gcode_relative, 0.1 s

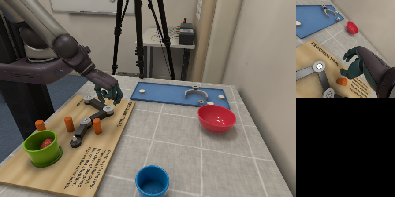R 420 -149 132, 0 0 -100, 99 15 0, 31, tips 15 23 124, 24 70 125, 6 70 125, -10 40 66, -22 39 59. Base. Camera 664 -700 498, -14 84 -52, 98 17 1

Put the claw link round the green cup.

G91 G1 X16.8 Y17.9 Z0.3 A-0.1 B-0.1 C1.0 S31.4
